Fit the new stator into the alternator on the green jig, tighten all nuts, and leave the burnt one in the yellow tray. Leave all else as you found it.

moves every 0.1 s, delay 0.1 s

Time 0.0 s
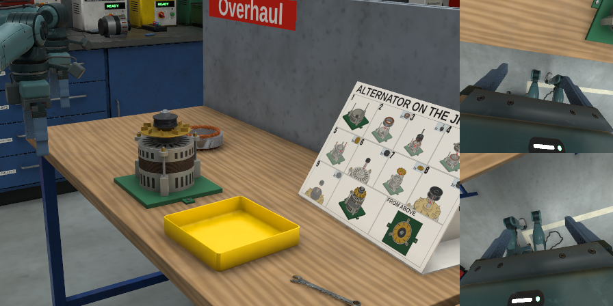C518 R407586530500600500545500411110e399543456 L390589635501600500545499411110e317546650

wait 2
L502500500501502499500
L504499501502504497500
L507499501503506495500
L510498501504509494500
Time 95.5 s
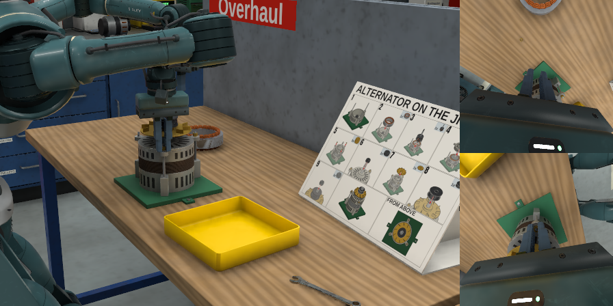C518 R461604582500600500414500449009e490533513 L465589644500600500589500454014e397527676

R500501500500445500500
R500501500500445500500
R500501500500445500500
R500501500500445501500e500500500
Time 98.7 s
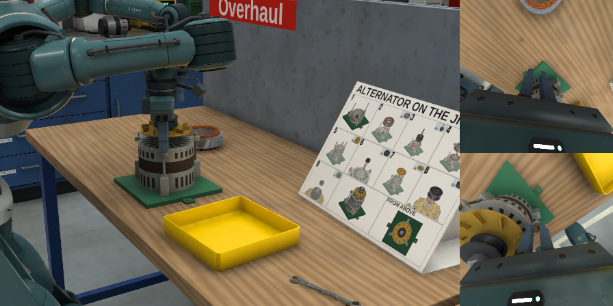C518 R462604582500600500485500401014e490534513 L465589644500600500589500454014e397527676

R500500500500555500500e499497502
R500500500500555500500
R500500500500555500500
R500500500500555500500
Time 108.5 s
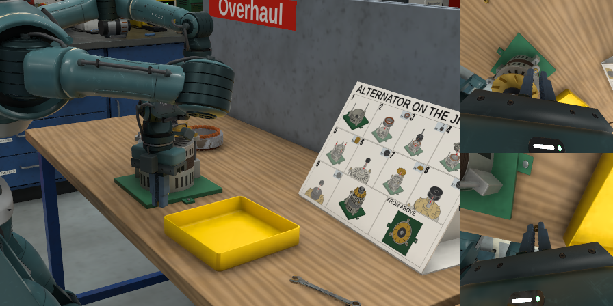C518 R461630556500600500587500451009e489550490 L480591614500600500589500454014e419527658

R500514500 L500500500
R500509500
hold
hold
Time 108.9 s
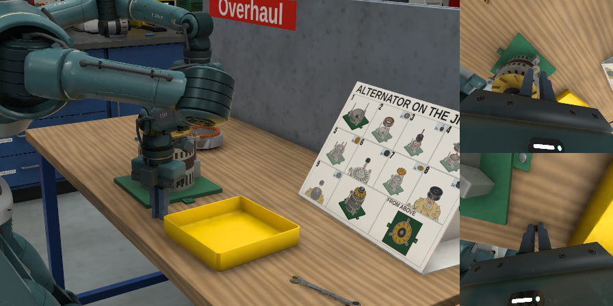C518 R461634556500600500587500451009e489551491 L480591614500600500589500454014e419527658

hold
R500502500500500500510
R500502500500500500509
R499502500500500501500
hold
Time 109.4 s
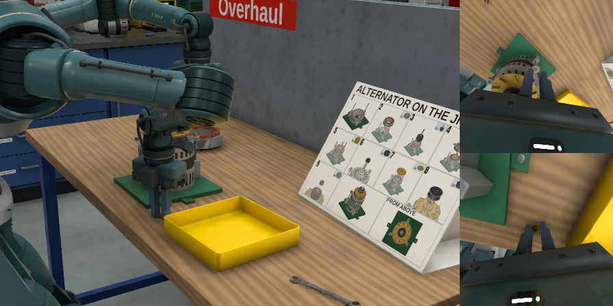C518 R462634556501600500587500451017e489551491 L480591614500600500589500454014e419527658

R498500501 L500502500
R498498501 L501506499
R499492500 L501510499
R500485500 L500513499
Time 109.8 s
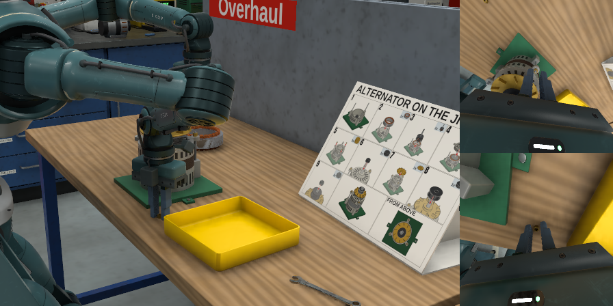C518 R461634556500600500587500451018e489551491 L480593614500600500589500454014e420528658

R500481500 L500515500
R500478500 L500515500e502504499
R500480500 L500513500
R500484500 L499511500
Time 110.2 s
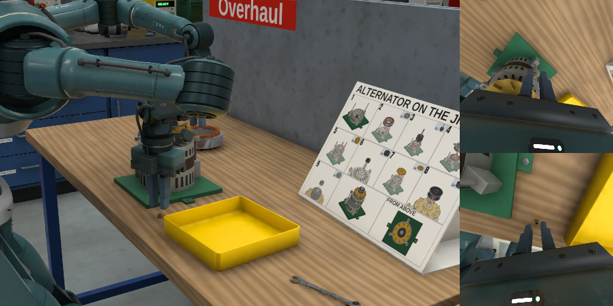C518 R462625556500600500587500451018e489546489 L480599614500600500589500454014e421531658

R500490500 L499509498
L498507496
R500499500 L497505494
L496503494
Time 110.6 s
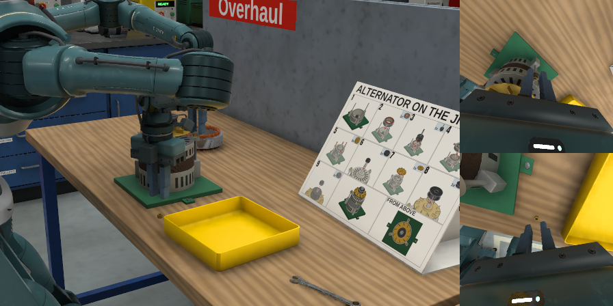C518 R461622556500600500587500451018e489545489 L479603613500600500589500454014e421532658

L497501495
hold
hold
hold
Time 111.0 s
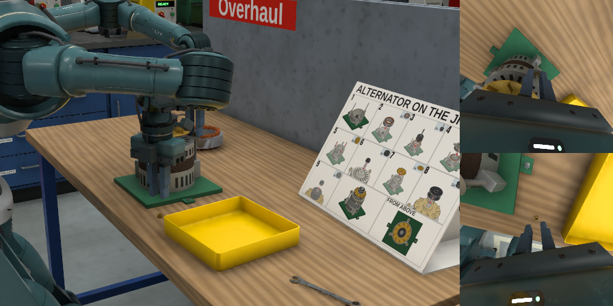C518 R461622556500600500587500451018e489545489 L478603611500600500589500454014e421532657

L500500500500500500486
hold
hold
hold
R503495500 L500500500500489500500
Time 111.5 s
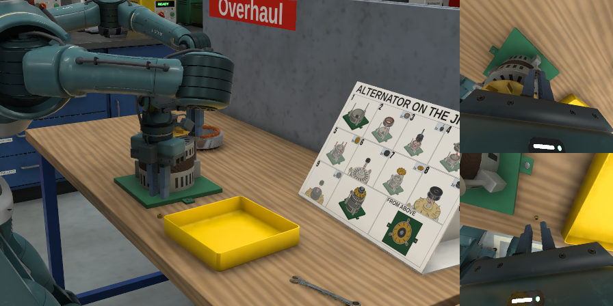C518 R461622556500600500587500451018e489545489 L478603611500600500589500454009e421532657

R507487498500499500500 L500500500500469500500
R514477496500498500500 L500500500500454500500
R520467495500497500500 L500500500500449500500e501493497
R524459494500497500500 L500500500500448500500
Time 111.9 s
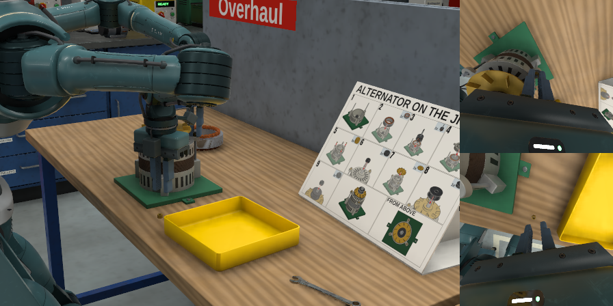C518 R466615555500600500588500453018e488540484 L478603611500600500600500500009e421530657

R526456493500496500500 L500500500501448500500
R526455493500496500500e491478483 L500500500501448500500
R526455493500496500500 L500500500500448500500
R526456493500497500500 L500500500500448500500
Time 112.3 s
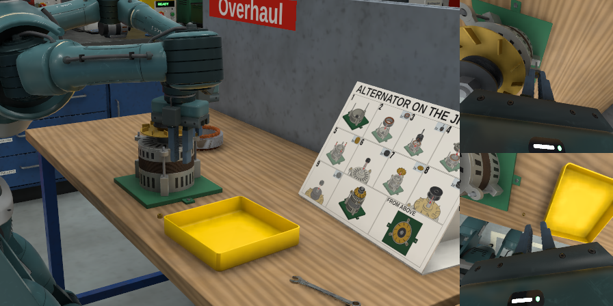C518 R477596552500600500591500458018e484531476 L478603611500600500572500569009e421528656

R524460494499497500500 L500500501501448500500
R520467495499497500500 L501500501501447500500e501491496
R514477497 L501500501500448500500
R508487498 L501500501501448500500
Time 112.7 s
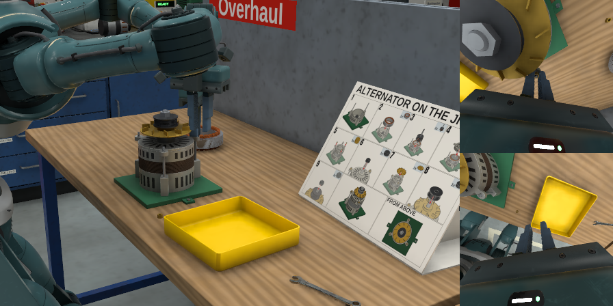C518 R486580550500600500592500462018e482527474 L478603611500600500505500600009e422525655

L501500501501448500500
L501500501501448500500e500490495
L501500501501448500500
L501500501501448500500
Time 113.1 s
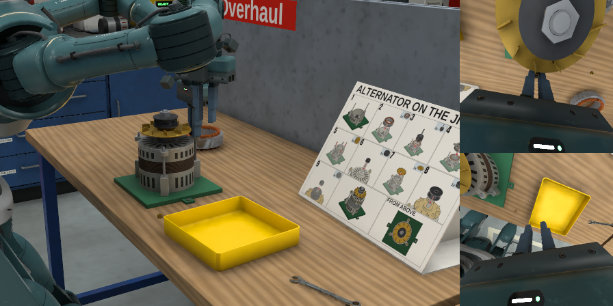C518 R487578549500600500592500462018e482527474 L478603611500600500435500576009e422522653

R501500500 L501500501501448500500
L501500501501448500500
L501500501501448500500
L501500501501448500500e501488491
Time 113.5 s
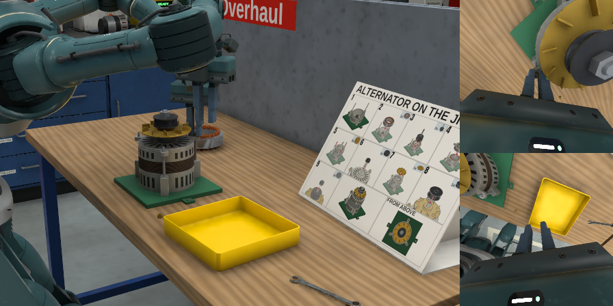C518 R487578549500600500592500462018e482527474 L478603611500600500400500510009e422519651

L501500501501448500500
L501500501501460500500
L500500501501480500500
hold
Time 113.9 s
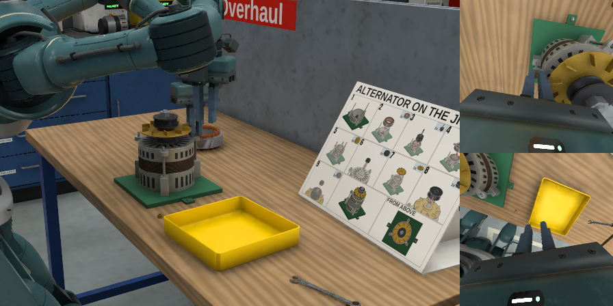C518 R487578549500600500592500462018e482527474 L478603611500600499414499449009e422515648

hold
L501500501501500500510
L501500501500500500505
hold
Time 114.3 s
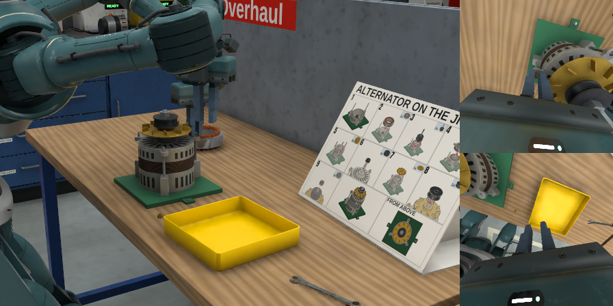C518 R487578549500600500592500462018e482527474 L479603611500600500415500447017e422515648

L499501500
L499500500501504499500
L500500500500522500500
L500500500500542500500
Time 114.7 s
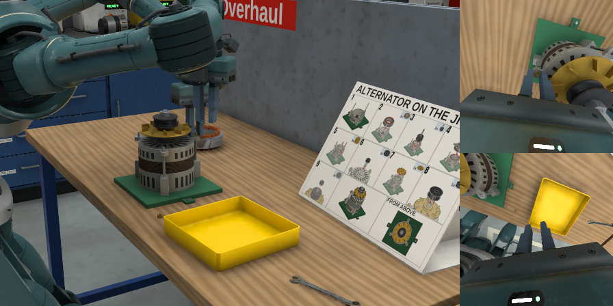C518 R487578549500600500592500462018e482527474 L478603611500600500412500452014e422516649

L500501500500553500500
L499500500500555500500
L499500500500555500500
L500500500500555500500
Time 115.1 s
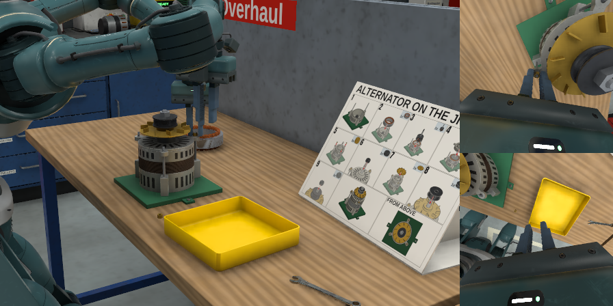C518 R487578549500600500592500462018e482527474 L478603611500600500403500525014e422520652

L500501500500555500500
L501500500500555500500e500506503
L500500500500555500500
L500500500500555500500
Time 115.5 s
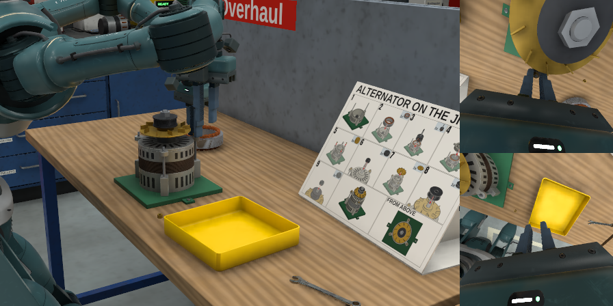C518 R487578549500600500592500462018e482527474 L479603611500600500451500587014e422524654

L500501499499555501500
L500500500500555501500
L500500500500555500500
L500500500500555500500
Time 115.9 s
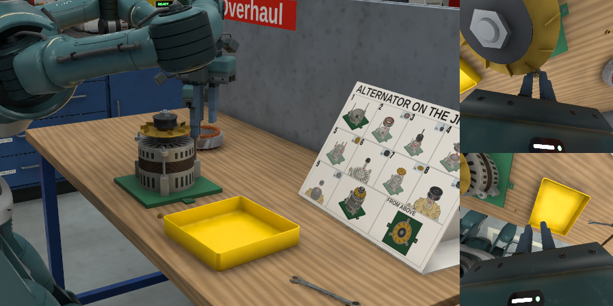C518 R487578549500600500592500462018e482527474 L478603611500600500530500596014e422528656

L500500500499555500500e499503502
L500500500499555500500
L500500500500555500500
L500500500500555500500
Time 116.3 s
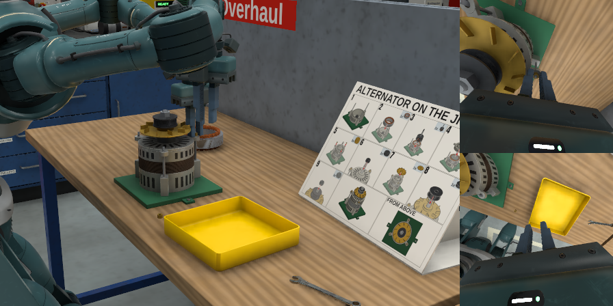C518 R487578549500600500592500462018e482527474 L479603611500600500589500545014e421530657

L500500500500555500500
L500500500500555500500
L500500500500555501500
L500500500500555500500e500504501
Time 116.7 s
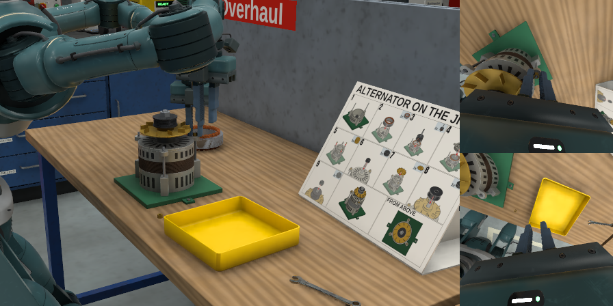C518 R487578549500600500592500462018e482527474 L478603611500600500594500467014e421533657

L500501500500555500500
L500500499500555500500
L500500499500555501500
L500500500500551501500e500501500
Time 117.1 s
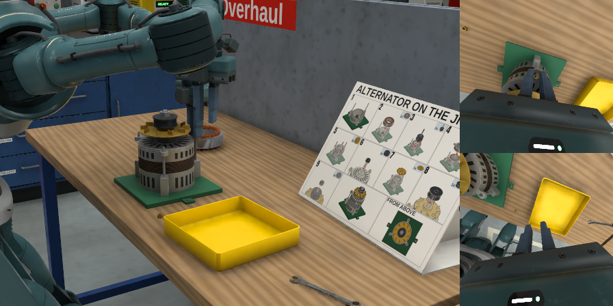C518 R487578549500600500592500462018e482527474 L479603611500600500541500409014e421535658

L500500500500532500500
L500500500500513500500
hold
hold
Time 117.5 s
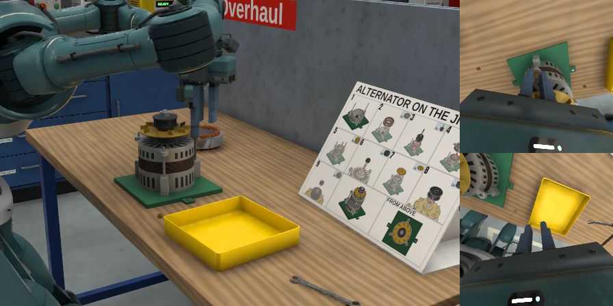C518 R487578549500600500592500462018e482527474 L478603611500600500503500400014e421535658

L500500500500499500486
hold
hold
hold
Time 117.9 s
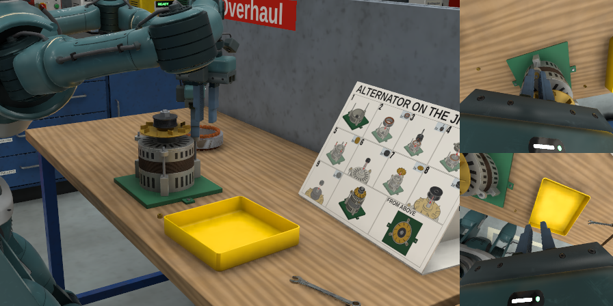C518 R487578549500600500592500462018e482527474 L478603611500600500503500400009e421535658

L500500500500496500500
L500500500500478500500
L500500500500458500500
L500500500500447500500
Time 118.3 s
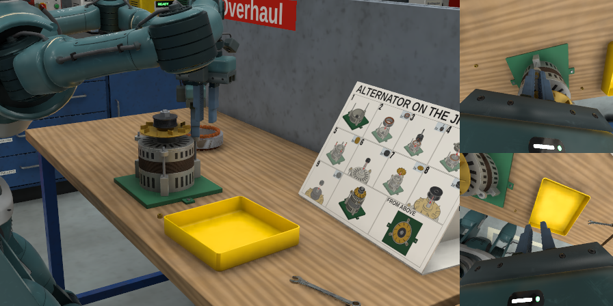C518 R487578549500600500592500462018e482527474 L478603611500600500525500403009e421534658

L500500500501445500500
L500500500501445500500e500492498
L500500500500445500500
L500500500501445500500
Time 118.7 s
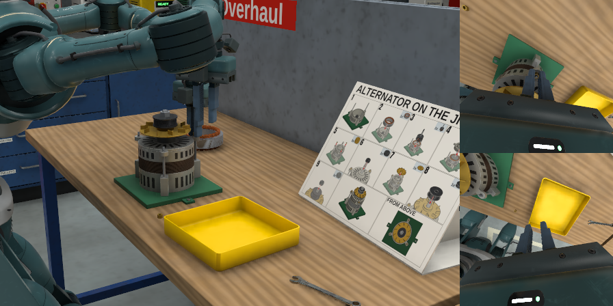C518 R487578549500600500592500462018e482527474 L478603611500600500587500450009e421532657

L500500500501445500500
L500500500501445500500
L500500500500445500500
L500500500500445500500e501492497
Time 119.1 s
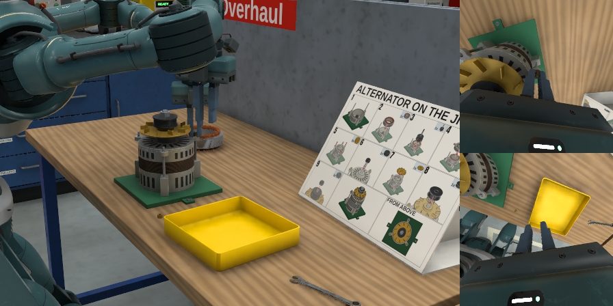C518 R487578549500600500592500462018e482527474 L478603611500600500596500528009e421530657

L500500500501445500500
L500500500501445500500
L500500501500445500500
L500500501500445500500
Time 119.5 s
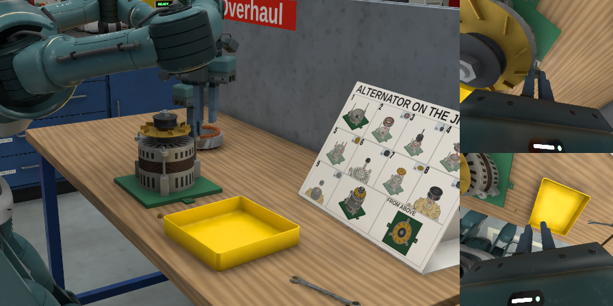C518 R487578549500600500592500462018e482527474 L478603611500600500546500589009e421527656

L500500501501445500500e501491495
L501500501501445500500
L501500501501445500500
L501500501501444500500
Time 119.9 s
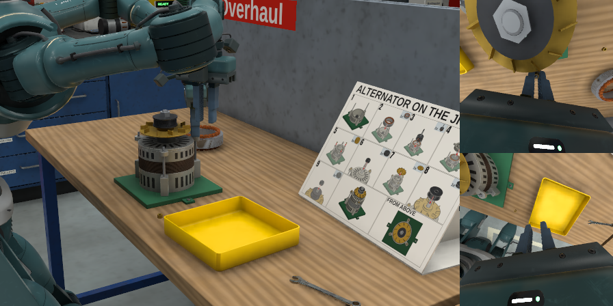C518 R487578549500600500592500462018e482527474 L478603611500600500468500595009e422524654

L500500501500444500500
L500500501501445500500e501489494
L500500501501445500500
L501500501501445500500
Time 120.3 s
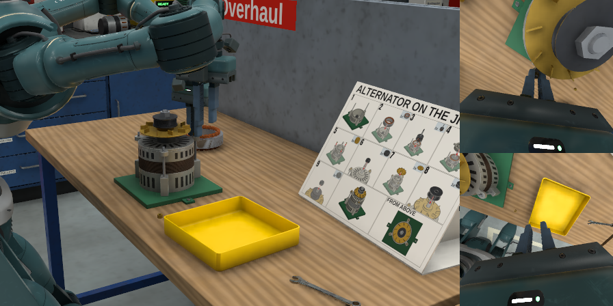C518 R487578549500600500592500462018e482527474 L478603611500600500409500542009e422520652

L501500501501445500500
L501500501501445500500
L500500501501449500500e500487491
L500500501501467500500
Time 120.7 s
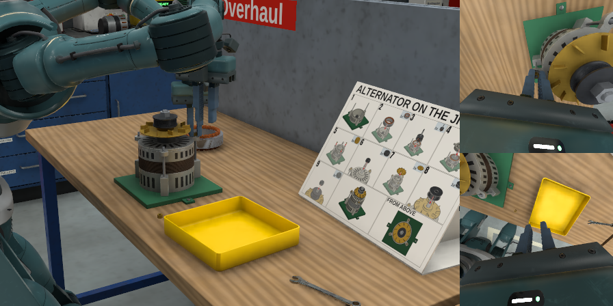C518 R487578549500600500592500462018e482527474 L478603611500600500407500464009e422516649

hold
hold
L501500501500500500500
L501500501500500500510
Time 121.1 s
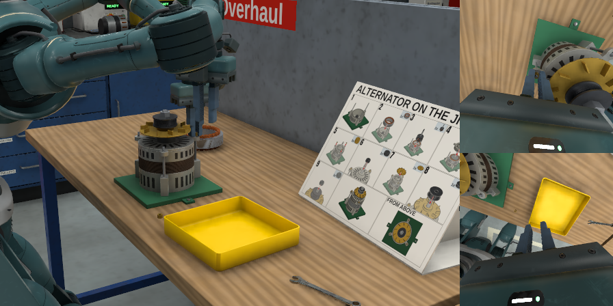C518 R487578549500600500592500462018e482527474 L478603611500600500415500447009e422515649

L500500501500500500505
L500500501500504500500
L500500500500523500500
L500500499500543500500
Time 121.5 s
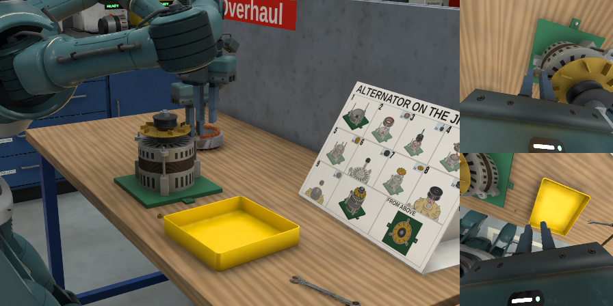C518 R487578549500600500592500462018e482527474 L479603611500600500413500451014e422516649

L500500499500553500500
L500501500500555500500
L499501500500555500500
L500500500500555500500
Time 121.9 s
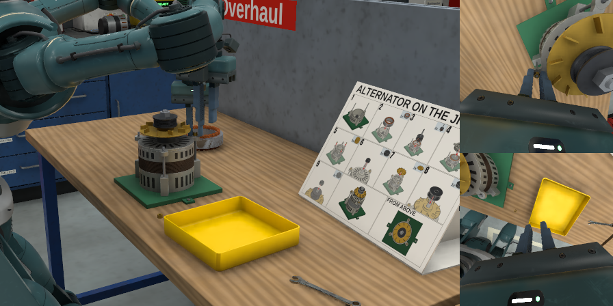C518 R487578549500600500592500462018e482527474 L479603611500600500403500525014e422521652

L500500500500555500500
L500500500500555500500
L500500500500555500500e500506503
L500500500500555500500
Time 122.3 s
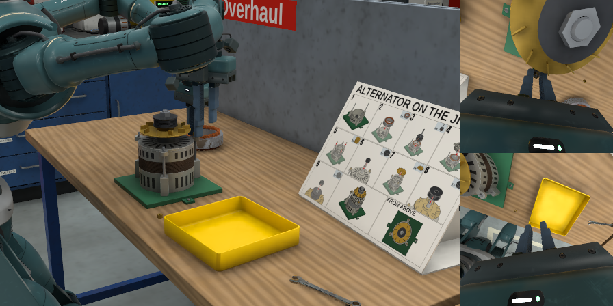C518 R487578549500600500592500462018e482527474 L479603611500600500451500587014e422524654

L500500500500555500500
L500500500500555500500
L500500500500555500500
L500500499500555501500
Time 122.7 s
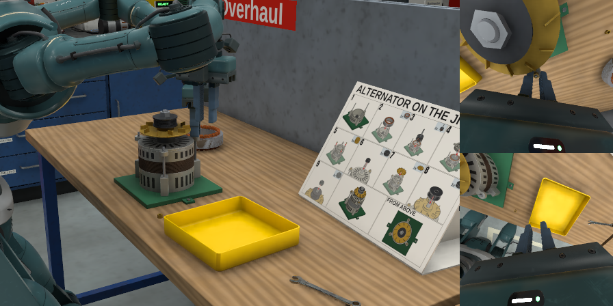C518 R487578549500600500592500462018e482527474 L479603611500600500529500596014e421528656

L500500500500555501500e500504501
L500500500499555500500
L500500500499555500500
L500501500500555500500
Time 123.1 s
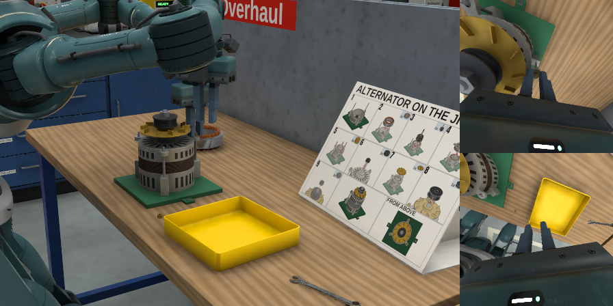C518 R487578549500600500592500462018e482527474 L479603611500600500589500545014e421530657

L500500500500555500500
L500500500500554500500
L500500500500555500500e500501500
L500501500500555501500
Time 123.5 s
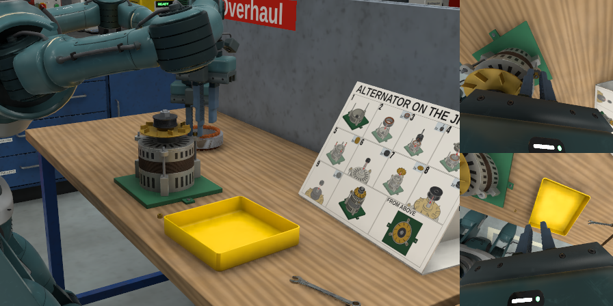C518 R487578549500600500592500462018e482527474 L479603611500600500595500467014e421532657

L500500499500555501500
L500500500500555500500
L500500500499555500500
L500500500499551500500
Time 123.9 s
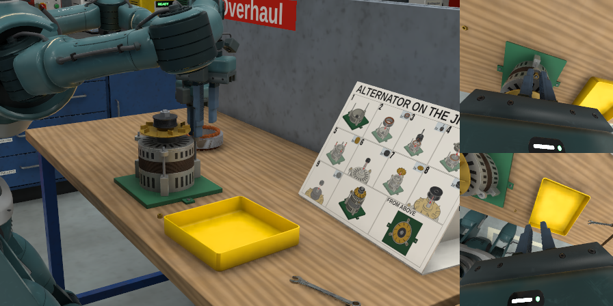C518 R487578549500600500592500462018e482527474 L478603611500600500542500409014e421535658

L500500500500533500500
hold
hold
L500500500500500500500
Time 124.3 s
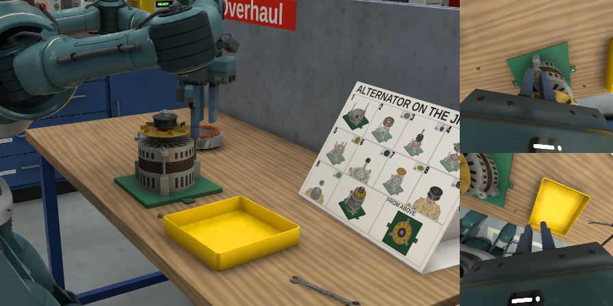C518 R487578549500600500592500462018e482527474 L479603611500600500504500400014e421535658

hold
L500500500500500500486
hold
hold
hold
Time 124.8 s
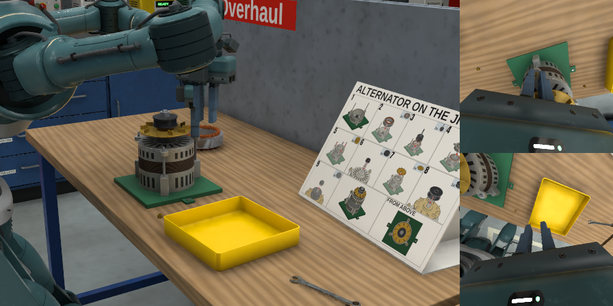C518 R487578549500600500592500462018e482527474 L479603611500600500504500400009e421535658

L500500500500496500500
L500500500500478500500
L500500500501458500500e501495498
L500500500501447500500
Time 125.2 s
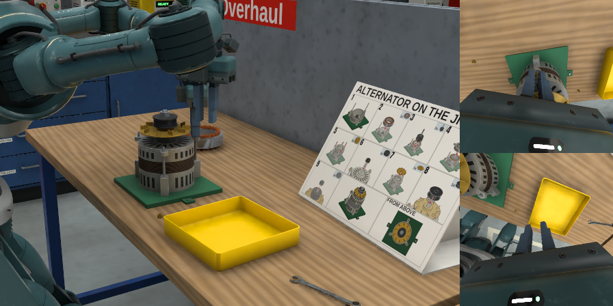C518 R487578549500600500592500462018e482527474 L479603611500600500534500406009e421535658

L500500500500445500500
L500500500500445500500e500492498
L500500500501445500500
L500500500501445500500
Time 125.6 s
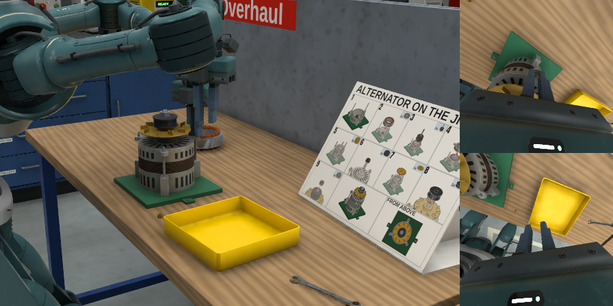C518 R487578549500600500592500462018e482527474 L478603611500600500591500459009e421532657

L500500500500445500500
L500500500500445500500
L500500500501445500500
L500500500501445500500
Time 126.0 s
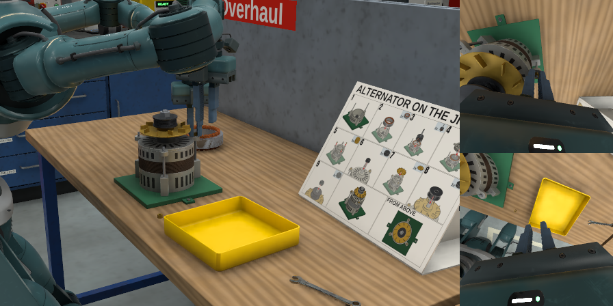C518 R487578549500600500592500462018e482527474 L478603611500600500593500538009e421530657

L500500500501445500500
L500500500501445500500e500491497
L501500500501445500500
L501500501501445500500
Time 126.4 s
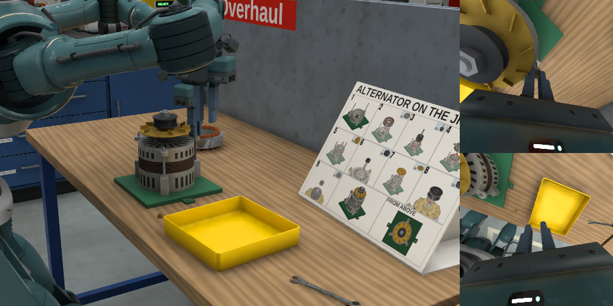C518 R487578549500600500592500462018e482527474 L478603611500600500537500593009e422528656

L501500501501445500500
L501500501501445500500
L501500501501445499500e500490496
L501500501501445499500
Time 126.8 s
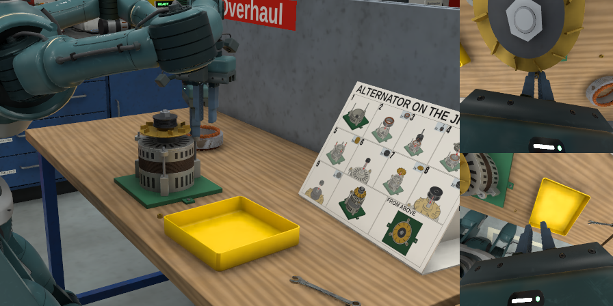C518 R487578549500600500592500462018e482527474 L478603611500600499459500591009e422525654

L501500501501445500500
L501500501501445500500
L501500501501445500500
L501500501501445500500e501489493
